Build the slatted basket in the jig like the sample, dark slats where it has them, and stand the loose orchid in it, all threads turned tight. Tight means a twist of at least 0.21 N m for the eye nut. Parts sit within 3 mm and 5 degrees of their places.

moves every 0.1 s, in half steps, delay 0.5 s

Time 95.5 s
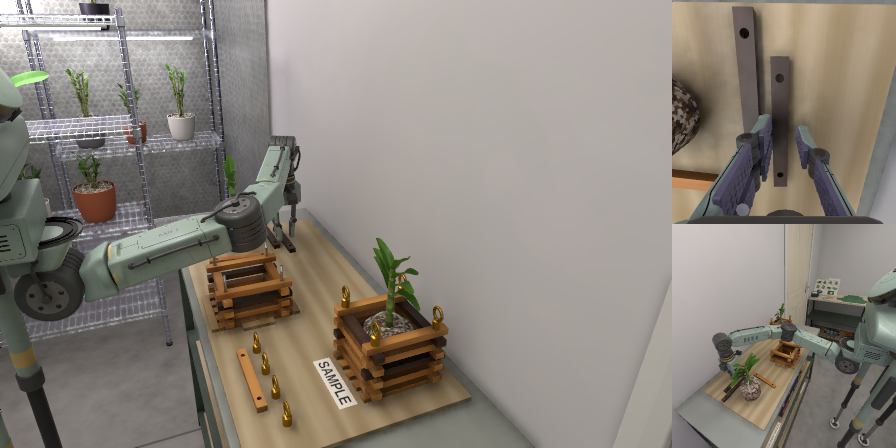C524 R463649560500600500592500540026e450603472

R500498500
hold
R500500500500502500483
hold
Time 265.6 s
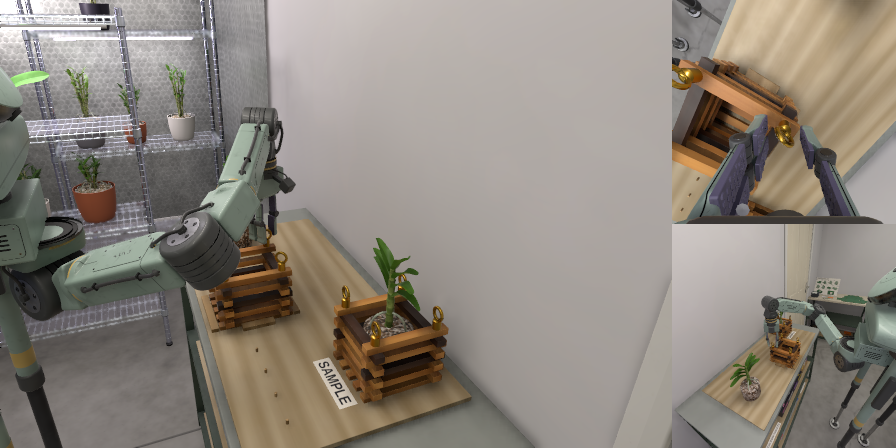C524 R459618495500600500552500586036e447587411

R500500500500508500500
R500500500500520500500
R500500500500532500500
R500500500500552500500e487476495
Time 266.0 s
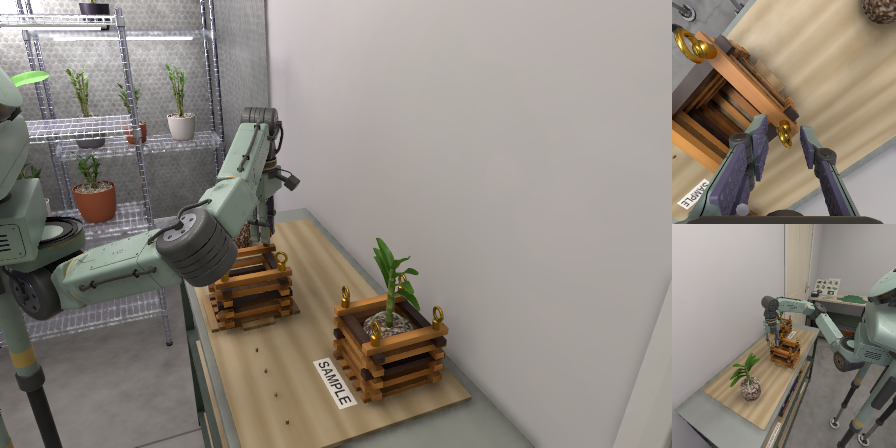C524 R459618495500600500534500594036e446586410

R500500500500570500500
R500500500500592500500
R500498500500606500500e488480498
R498498499500614500500e496494500
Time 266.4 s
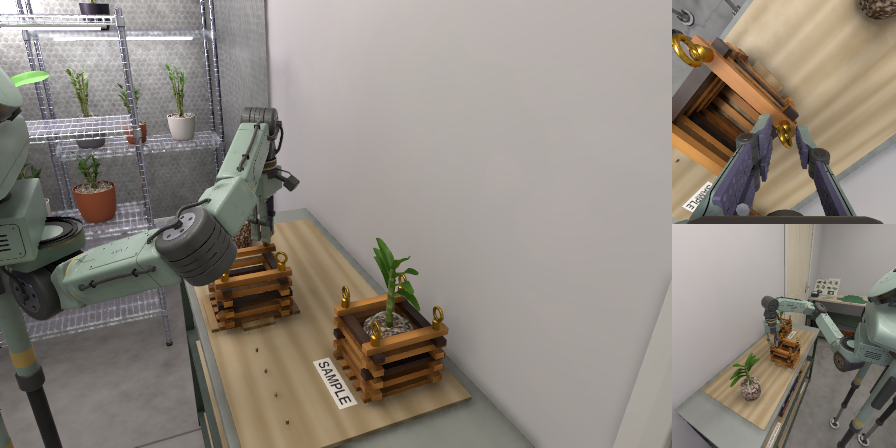C524 R459618495500600500540500591023e446585410

R500500500500614500500e496496499
R500500500500614500500e500502500
R498500499500614500500e498498499
R498500499500614500500e500500500
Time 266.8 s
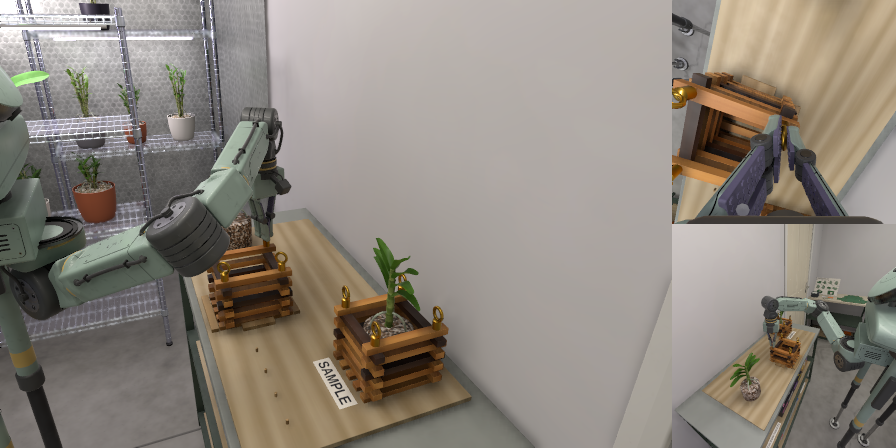C524 R459618495500600500578500563005e443580409

R498500499500616500500e501500498
R498500499500616500500e500498500
R498500499500610500500e502504501
R497500501500602500500
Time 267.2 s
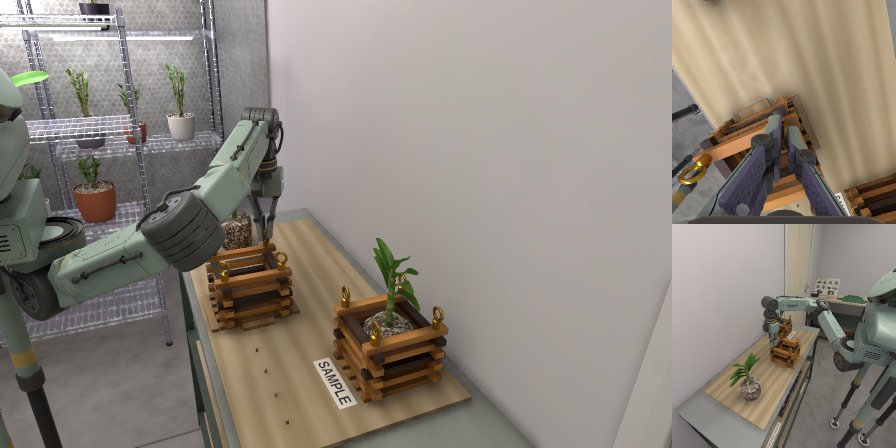C524 R459618495500600500599500487005e442579409

R497500501500586500500e506508502
R497500501500568500500
R497500501500554500500
R497500501500532500500
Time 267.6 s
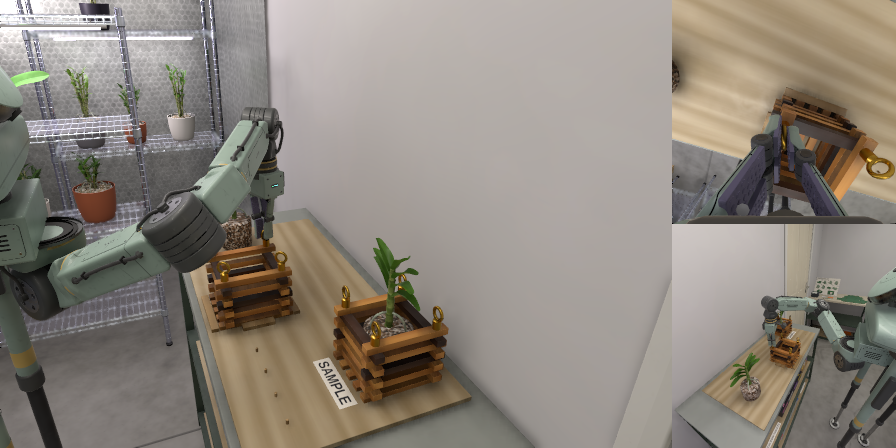C524 R459618495500600500560500420005e442579409

hold
hold
R497500501499502502526
hold
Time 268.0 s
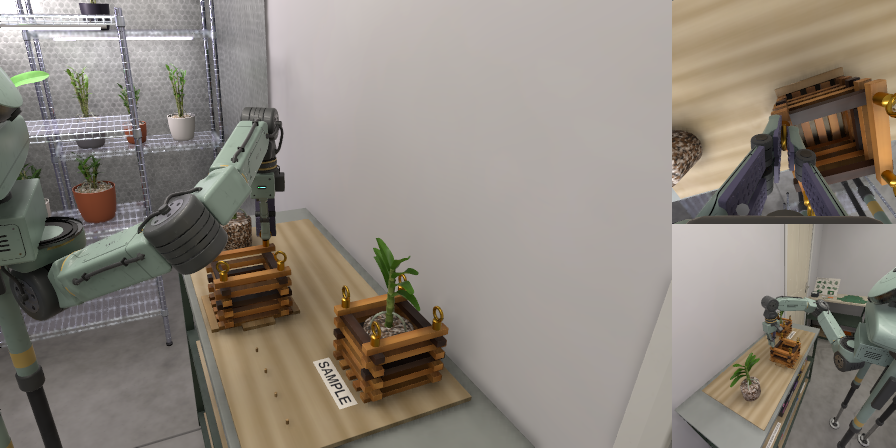C524 R459618495500600500503500400005e443579409

hold
hold
hold
hold
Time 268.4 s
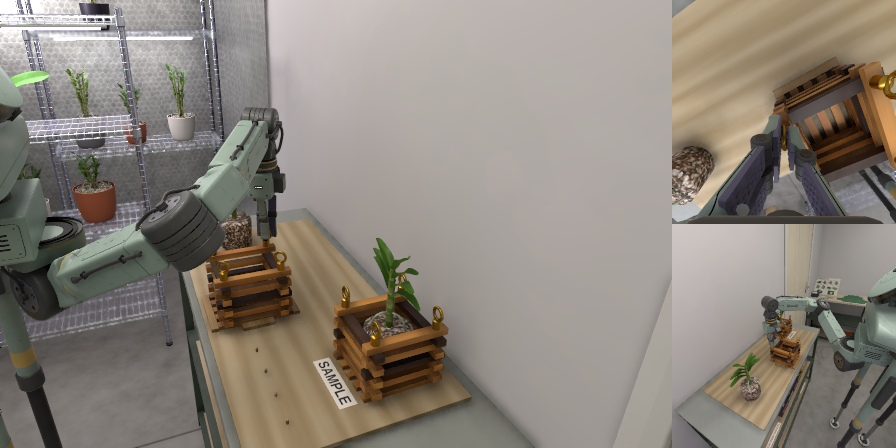C524 R459618495501600500490500400006e442578409

R500496500
R500480500
R498462499
R485452494
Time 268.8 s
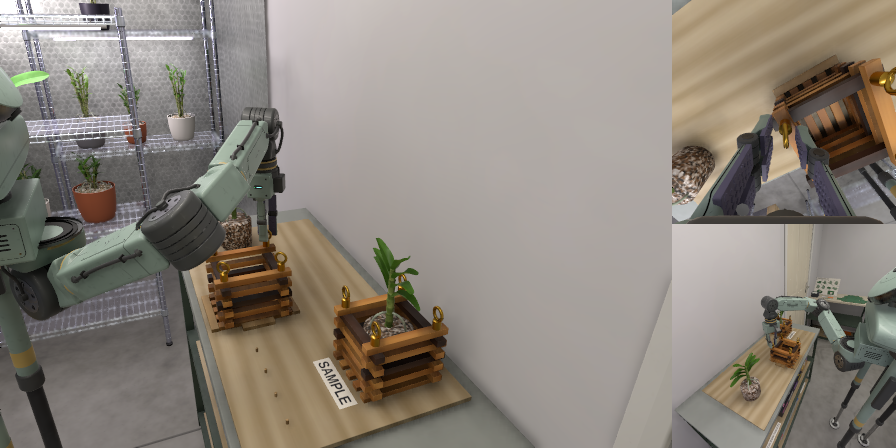C524 R459618495500600500489500401030e442578409

R469454486
R451464477
R440474473
R448486479500500500500
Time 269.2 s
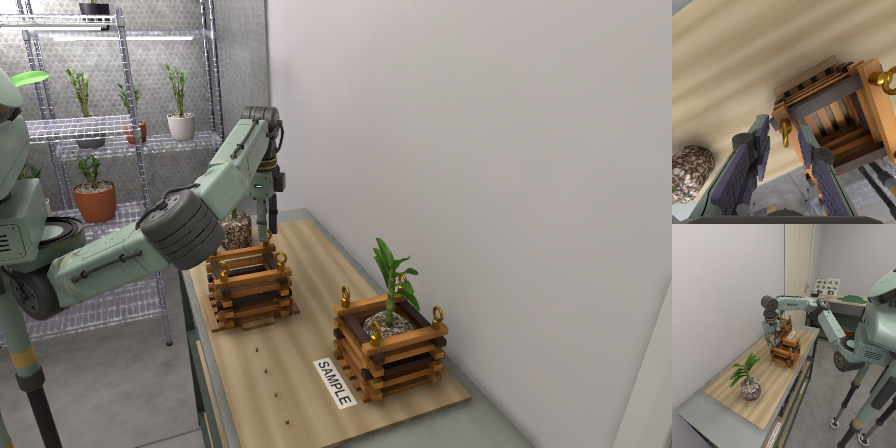C524 R459617495500600500489500401032e442578410

R465494485
R484498492
hold
hold
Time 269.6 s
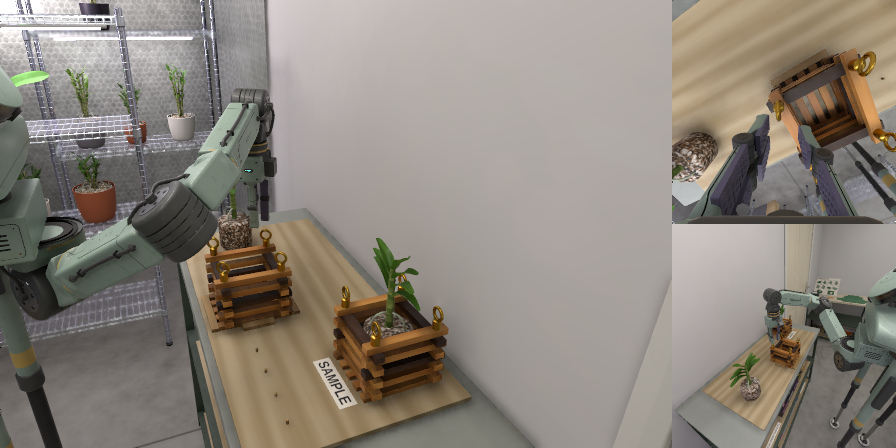C524 R453608493500600500489500401032e439574408

hold
B499502501
B497507505
B494514510
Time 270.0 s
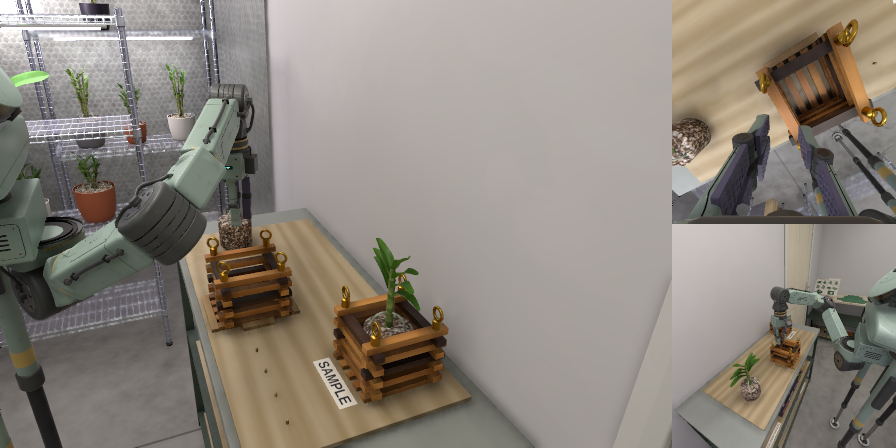C524 R445605489501600500489500401032e436573404

B490521516
B487527521
B484533526
B482538530
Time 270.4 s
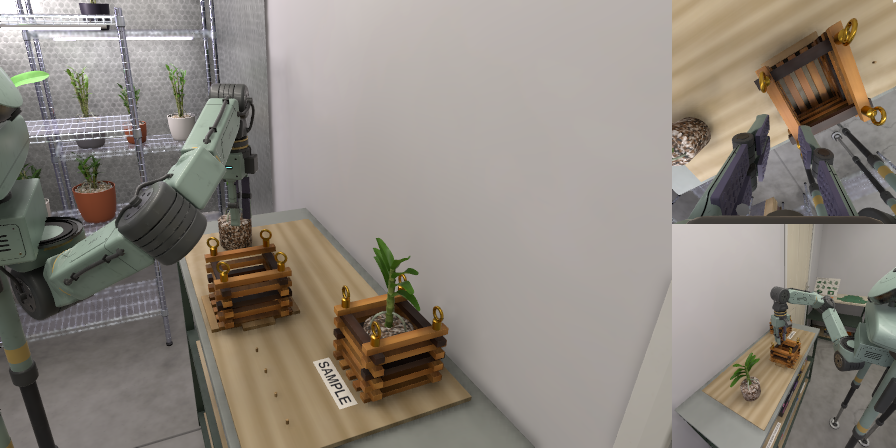C524 R445605490500600500489500401032e436573405

B480541532
B480542533
B480541532
B480540532
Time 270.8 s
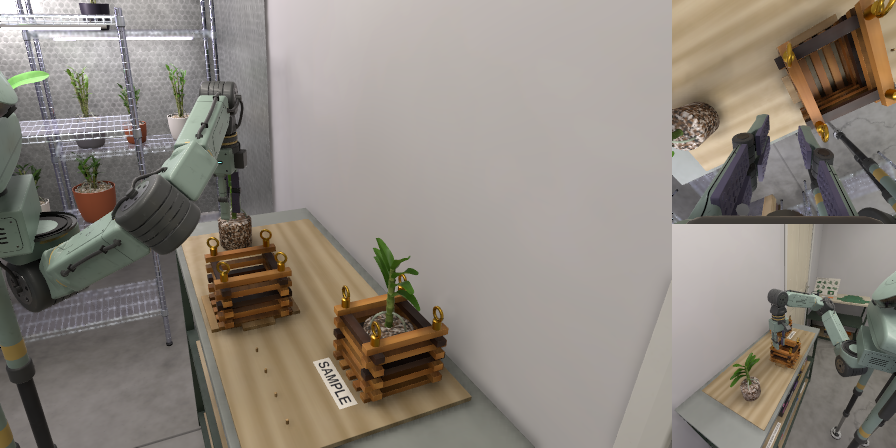C524 R436606500500600500493500400032e431573415

B481537529
B483535527
B486529523
B489524519
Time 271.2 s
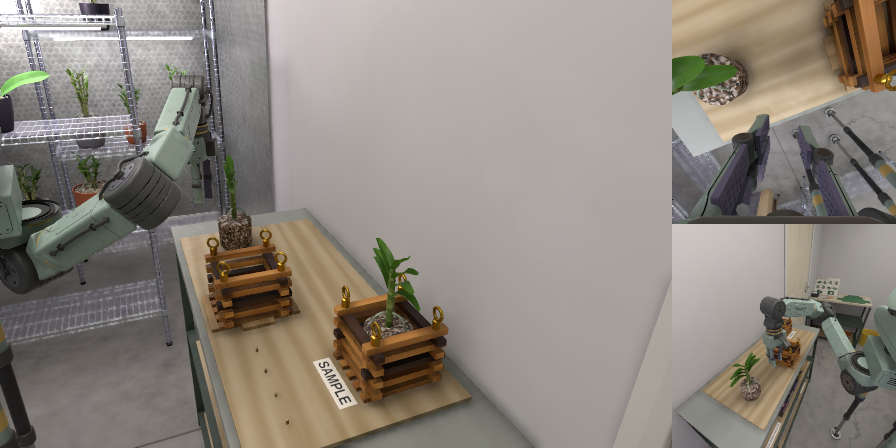C524 R414605522500600500502500400032e416573437

B492517513
B496510507
hold
hold
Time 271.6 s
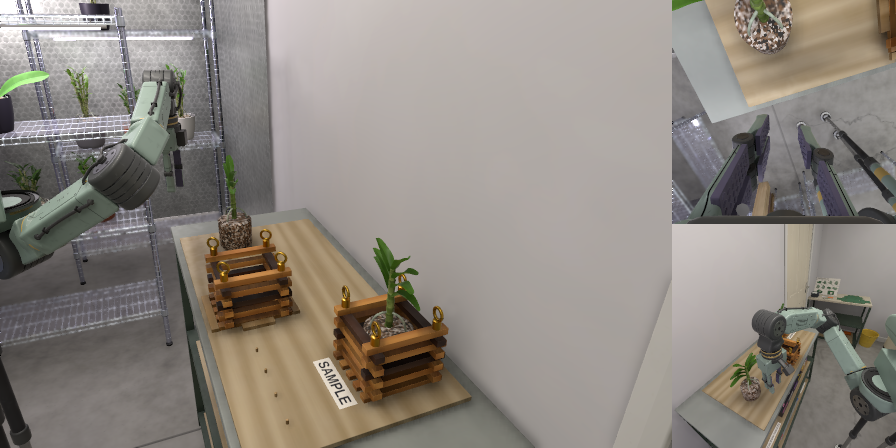C524 R391605541500600500511500401032e401573456

hold
hold
hold
R508498496501498498500
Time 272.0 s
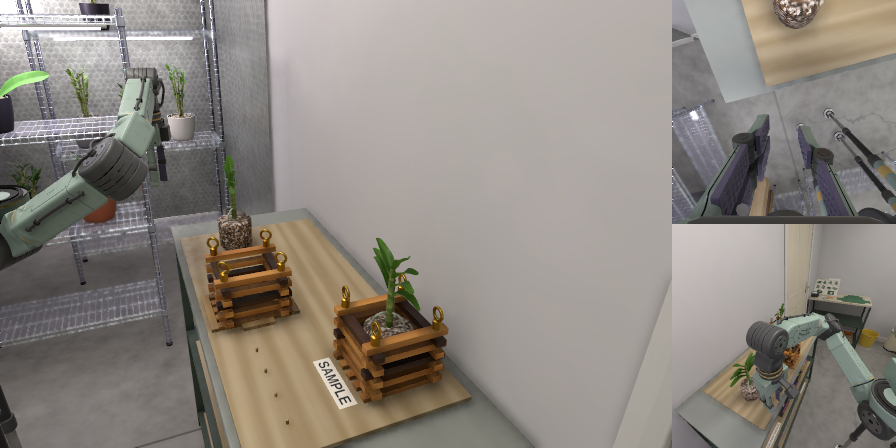C524 R379605550500600500515500401032e393573466

R519494490502494494500
R545498476507472475500
R571504465513450454500
R585508461522436442500e503564405
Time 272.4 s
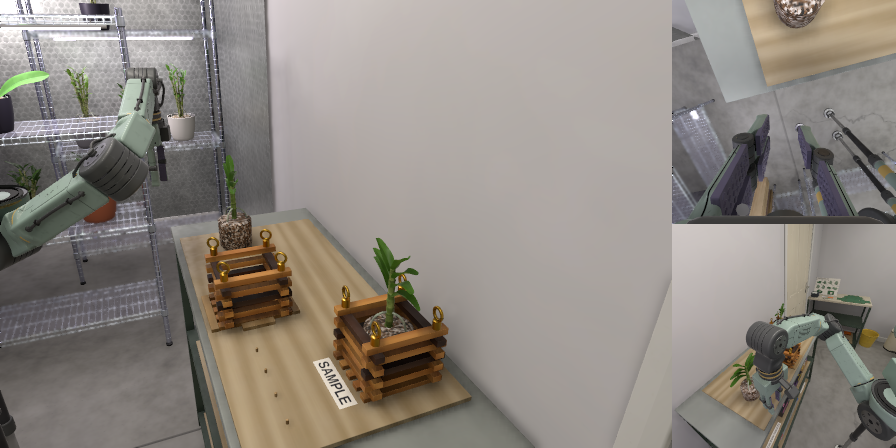C524 R380605550500600500515500401032e393573465

R587512462531434441500e502598386
R582514464537434446500e498642375
R582514464542434450500e484680372
R581516466548434456500e445684366
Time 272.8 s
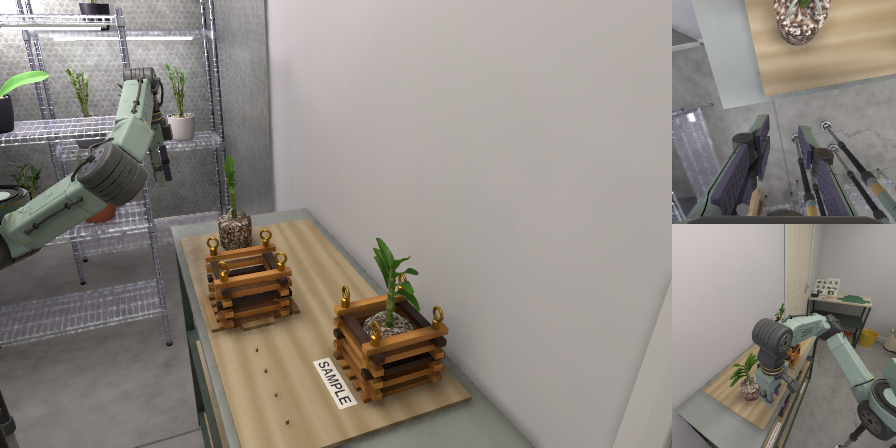C524 R386605547511599504527501404032e393575463

R580516468551436461500e418676377
R573516470545446472500e426660423
R564516477535460481500e455636477
R545516489521478491500
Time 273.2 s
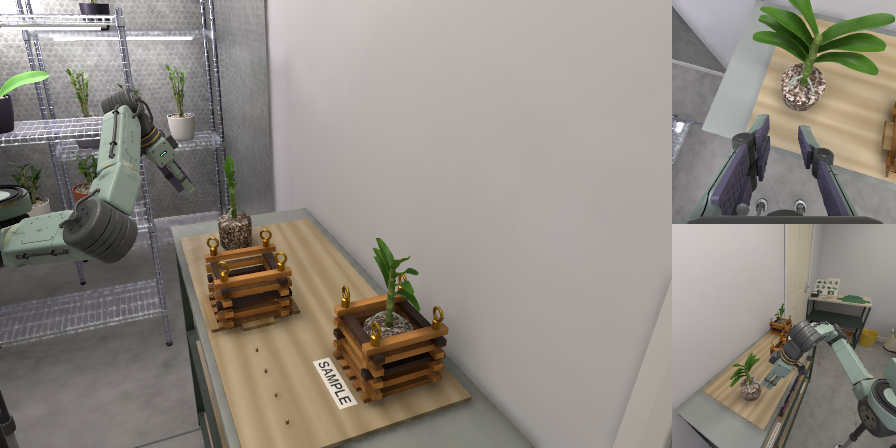C524 R403608539539584538568501427032e394594441

R522510500508492496500
R503502503
hold
hold
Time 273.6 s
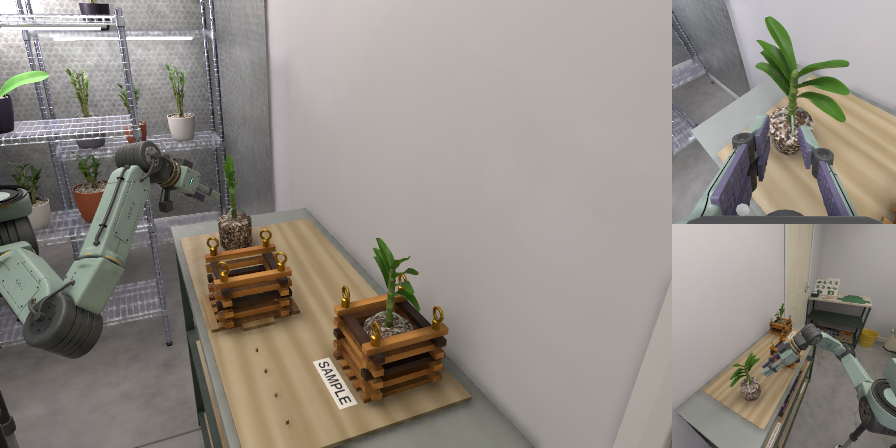C524 R418611533533556577592500461032e381630419

hold
R510518531
R520534561
R519536565
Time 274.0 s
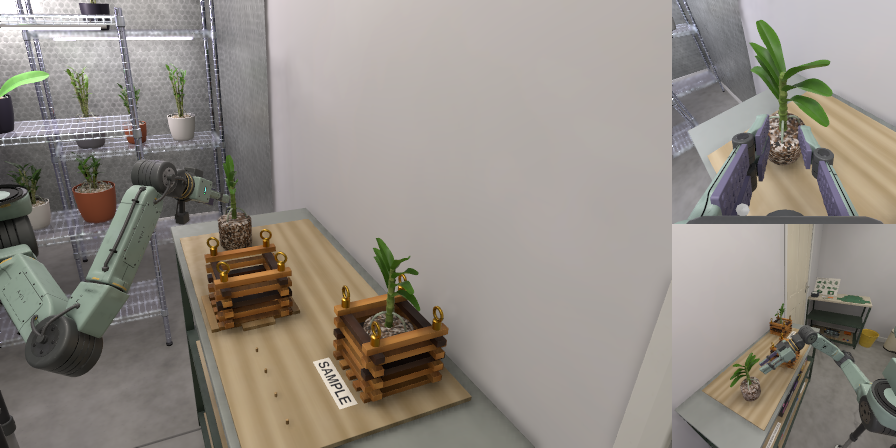C524 R423612532529550582594500467032e379641419

R512522543500498500500
R510516531
R511520532e513498516
R510518529e512498513
R506512517
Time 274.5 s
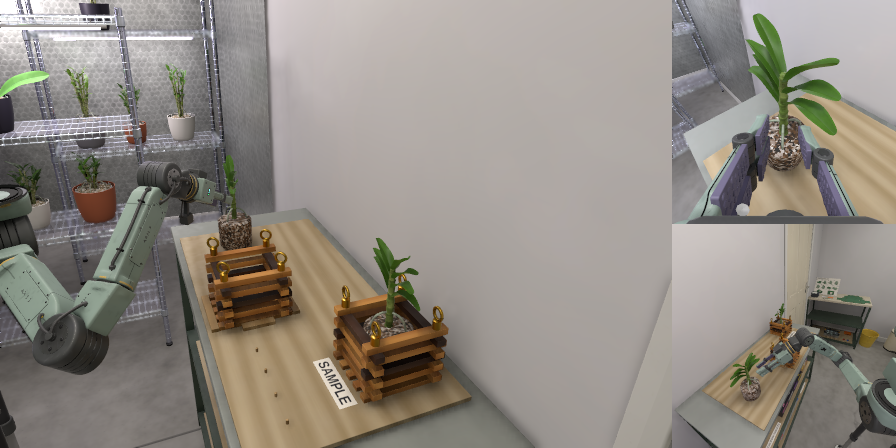C524 R425616538529550582594500467032e382642422

R504504508
hold
R500500500
hold
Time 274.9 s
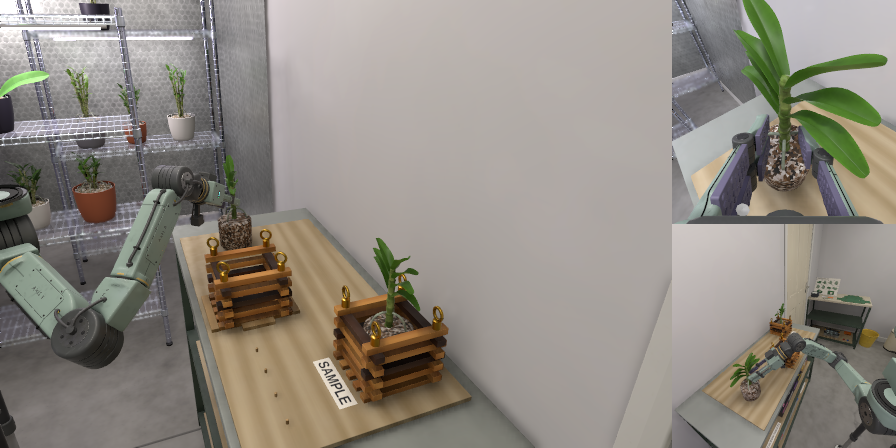C524 R427620546528550582595500468032e386643427

R500500500500500500480
hold
hold
hold
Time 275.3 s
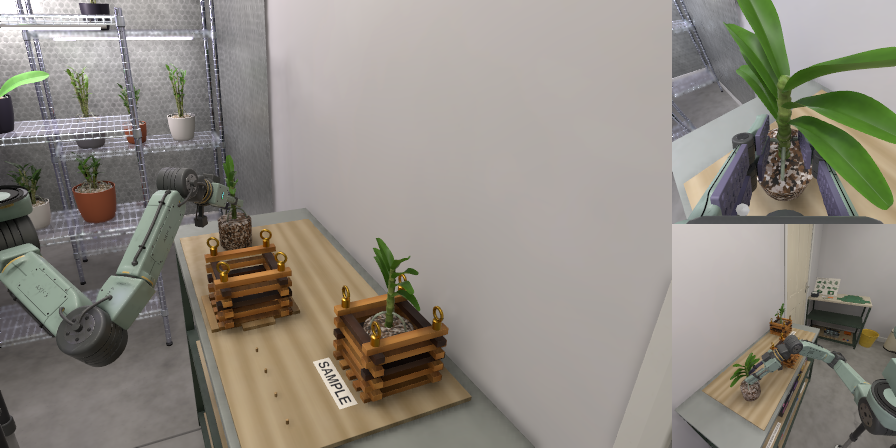C524 R428622549528550582595500468032e387643428

hold
hold
hold
R498498499
R498494499499502502500
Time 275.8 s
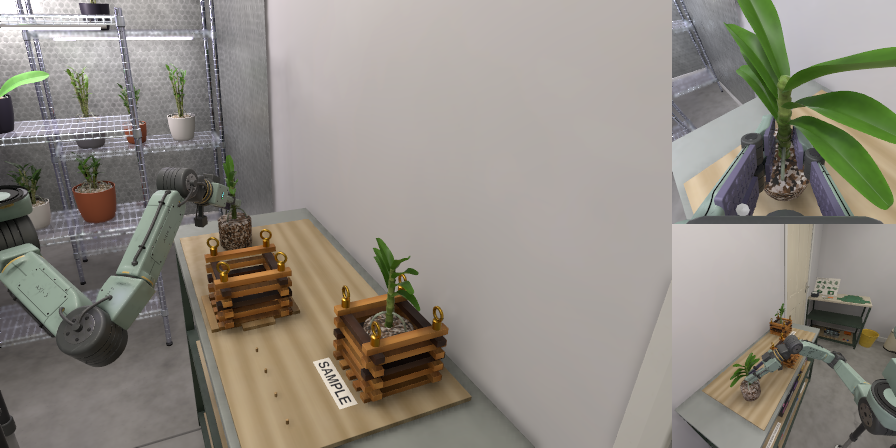C524 R428622549528550582595500468015e387643428

R497490501499510502500
R499488502500518500500
R497492501500528500500
R497498501500538500500
R496498500500542500500
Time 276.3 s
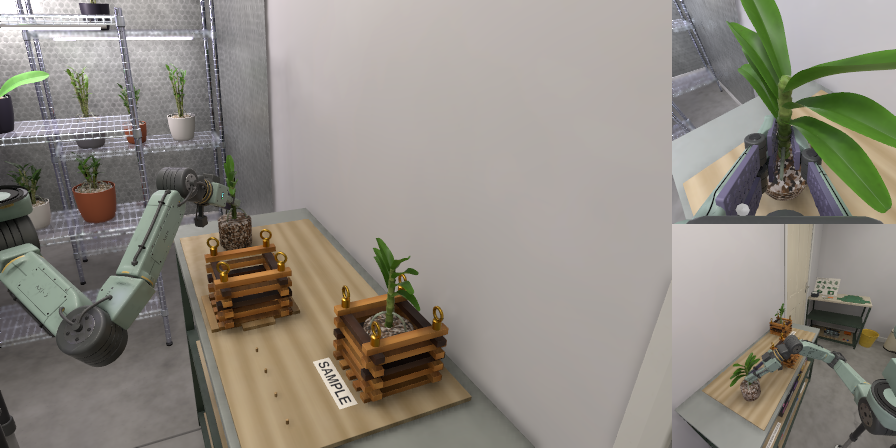C524 R428622549528550582595500468014e387643428

R497498501500544500500
R497498501502544501500
R497498503502544501500e530452535
R497498503500544500500
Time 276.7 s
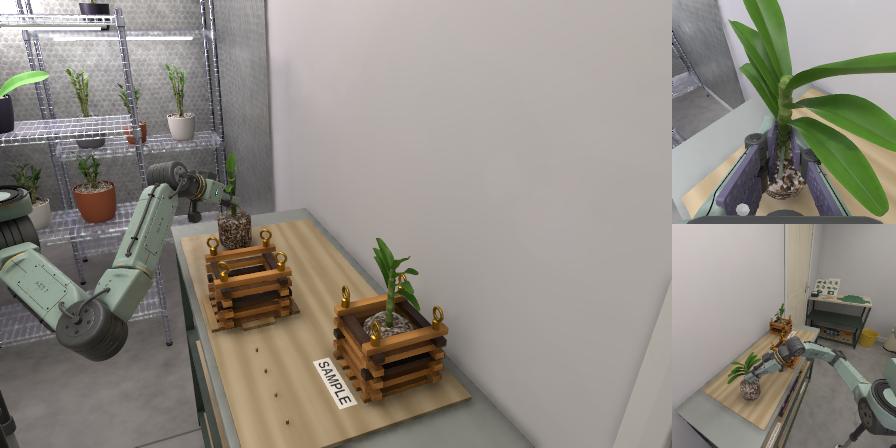C524 R428620549540551576589500454014e387639428

R497498503500544500500
R496500505500546500500
R498500506500544500500
R499498504500544500500e529438577
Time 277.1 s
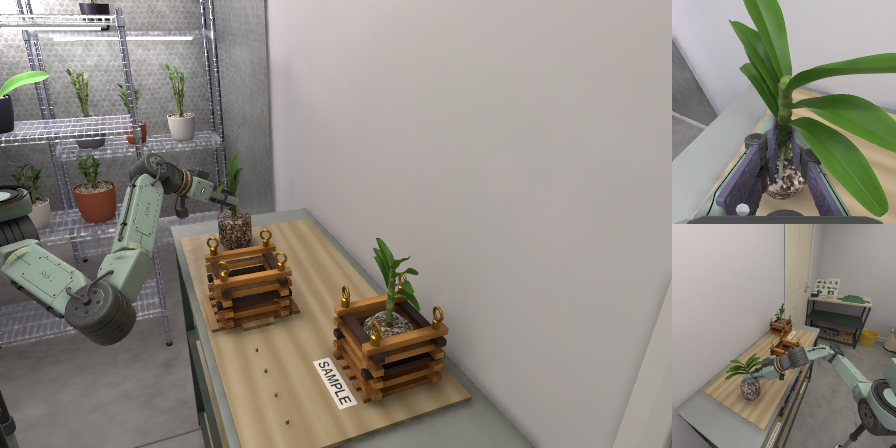C524 R427620549562551560570500429014e391632431

R499500504500544500500e520416567
R497498503500540500500e508406563
R497498503500536500500e502416556
R499498502500526500500e500444540
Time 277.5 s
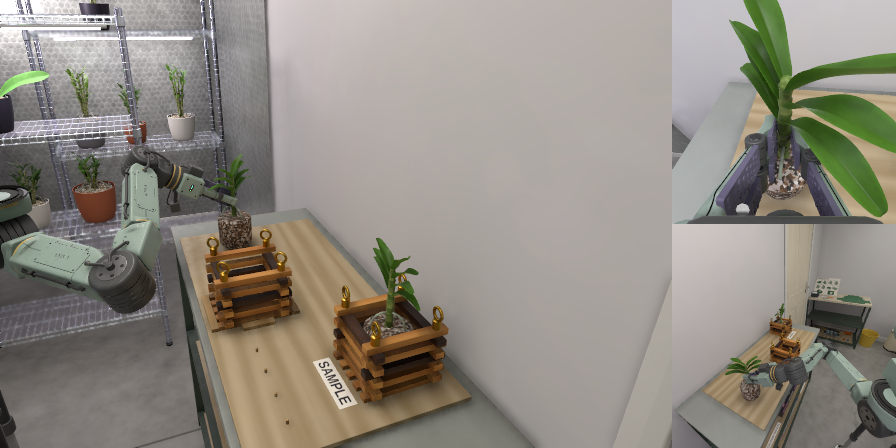C524 R427620550578551538544500410014e399621442

R499498502501516498500e497460525
R500502500e495472509
R500508500502502501500e493476497
R500510500e493482497
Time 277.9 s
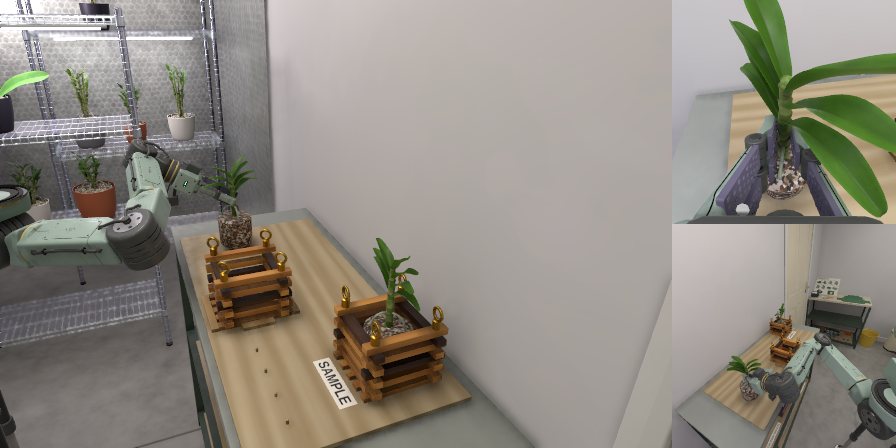C524 R426620551585550514516499401014e403606457

R498506499500500500500e493480497
Re494484498
hold
R500502500
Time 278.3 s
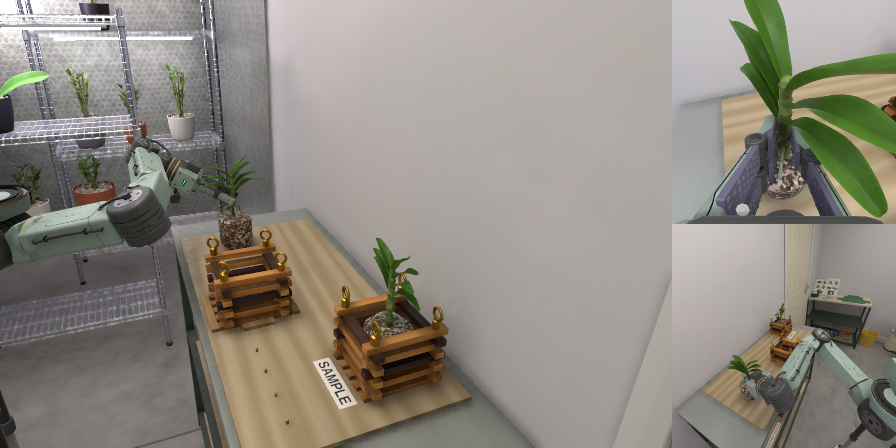C524 R426620551587550505506500400014e402596463

hold
R500502500500500500518
hold
hold
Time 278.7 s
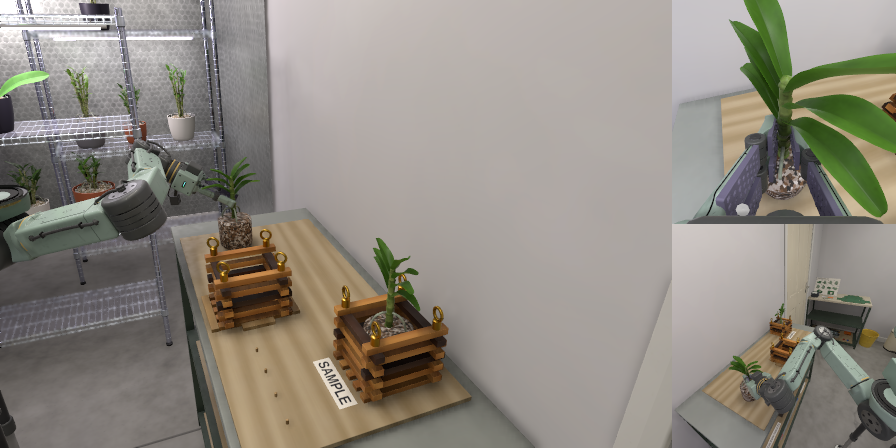C524 R426622551586550505506500400014e401592462

hold
hold
hold
hold
R494496500
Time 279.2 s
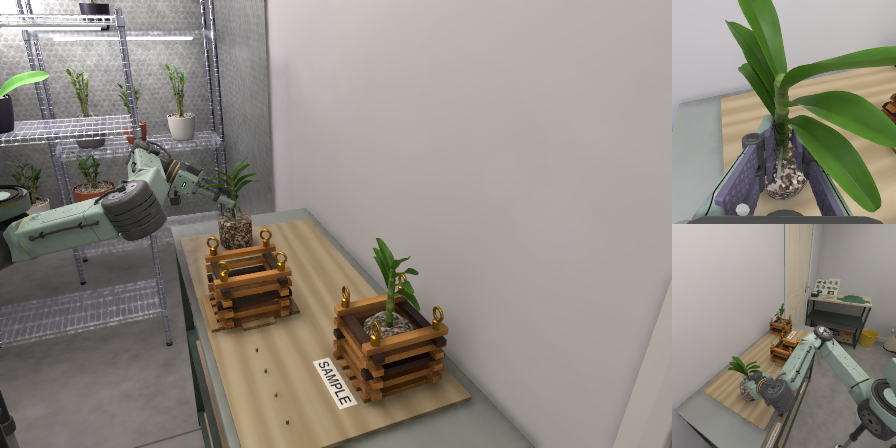C524 R426622551586550505506500400022e401592462

R483490500
R465480497
R450472496e488460510
R439464497e478438513
R435460497e480446518
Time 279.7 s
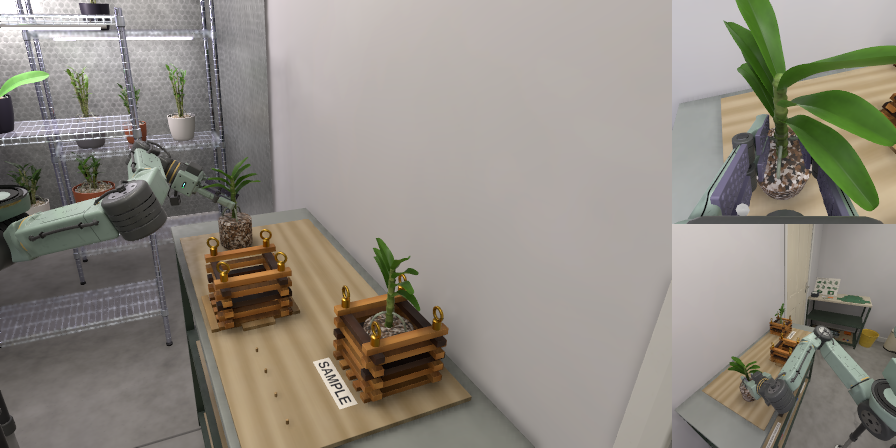C524 R426622551586550505506500400032e401592462

R435458497e488464521
R439456497e489470524
R450448496e483460517
R458442497e476452508
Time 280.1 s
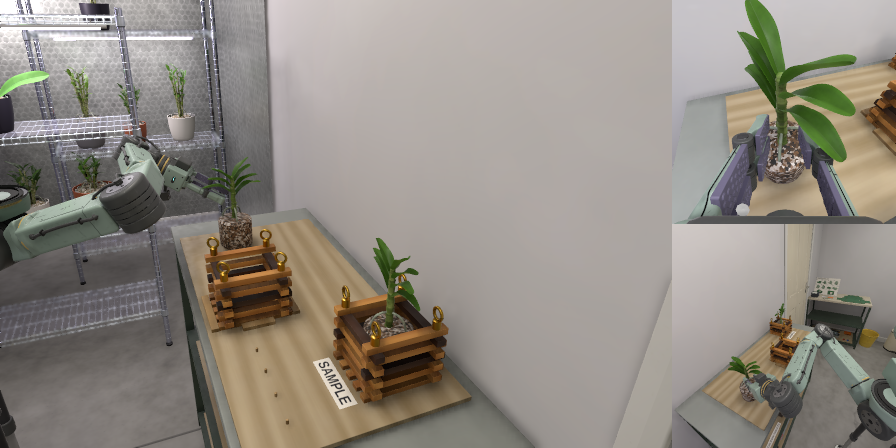C524 R418617551587550505506500400032e400589463

R473450498e476458502
R485466501e483474500
R496482500e492488499
hold
